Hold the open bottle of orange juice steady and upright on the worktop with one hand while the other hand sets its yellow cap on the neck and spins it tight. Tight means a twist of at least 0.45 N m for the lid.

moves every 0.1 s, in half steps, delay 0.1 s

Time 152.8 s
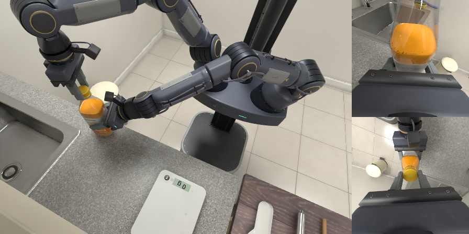C557 R434609343500600500470500405040e495559393 L431646344412548507508500600067e553593362

R503498501500614500500e512502479
R503498501500614500500
R503498501500616500500
R503498501500610500500
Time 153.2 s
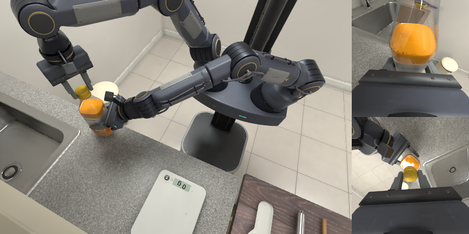C557 R434609343500600500410500457040e497559390 L431646344412548507508500600067e553592362

R503498501500604500500
R503498501501588502500
R503498501500570500500
R503498501500540500500
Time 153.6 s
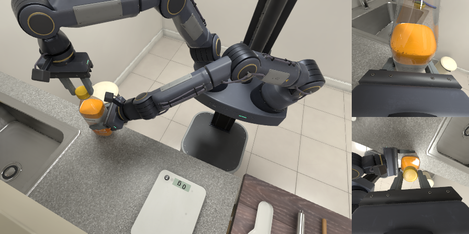C557 R434609343500600500400500505040e499559388 L431646344412547509510500599067e553593361

R503498501500520500500
hold
hold
R503498501499506503520 L502498499499494503529
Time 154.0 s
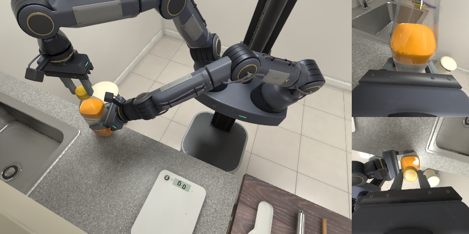C557 R434609343500600500401500511039e499559388 L431646344412547509510500599067e553593361

hold
hold
R501498502500506500500 L502498499500494500500
R503498501
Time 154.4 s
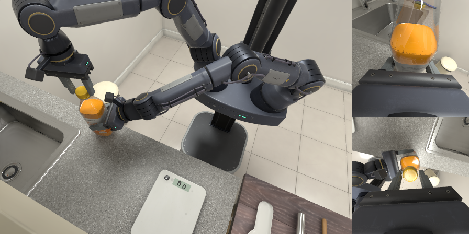C557 R434609343500600500401500513060e499559388 L431647344412547508509500600085e553593361

hold
hold
hold
R504482501 L511494501
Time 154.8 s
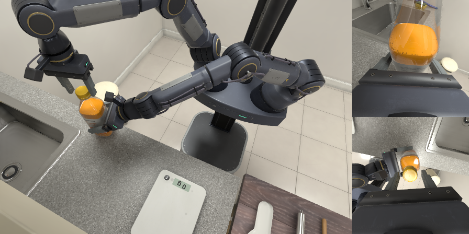C557 R434609343500600500401500514060e499559388 L431646343412547507508500600096e553593362

R505454502499500503500 L523486500
R511436513494500508500 L537478498
R520436535486500520500 L547474496
R528448552479500526500 L550472498
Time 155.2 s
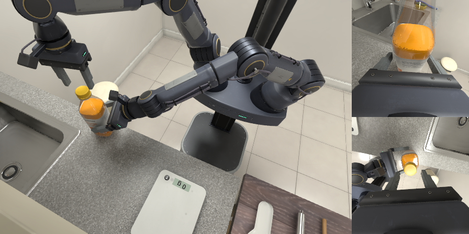C557 R436599346493600495401494514060e503553395 L437643343412547507508500600096e558584358

R530470557479500526500 L551472500
R526486552482500523500 L546478499
R524490547486500520500 L542480498
R524492538489500517500 L535482497
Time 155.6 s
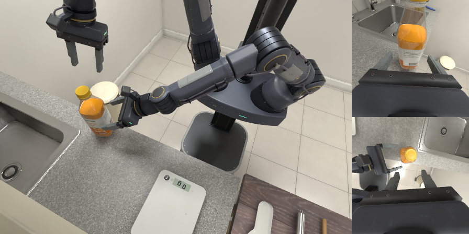C557 R441594357476595482404479516060e512545422 L446638343412547507508500600096e566575354

R522492533489500512500 L531482498
R516494522494500508500 L523488500
R508496512
L506498498
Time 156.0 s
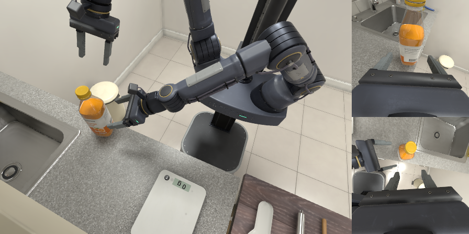C557 R444594362470593477405473517060e512546435 L450636342412547507508500600096e570571352

hold
hold
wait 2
R503496503
hold
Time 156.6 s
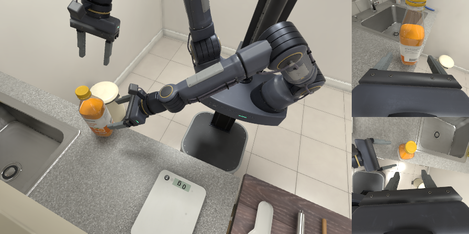C557 R444594362470593478405474517060e512546435 L450636342412547507508500600096e570571352

hold
hold
hold
hold
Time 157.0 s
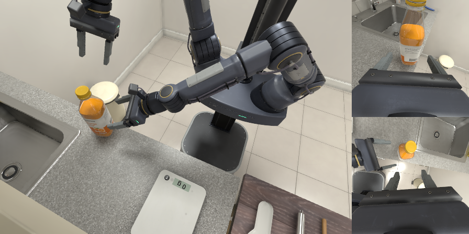C557 R444593362470593478405474517060e512546435 L450636342412547507508500600096e570571352

hold
hold
hold
hold
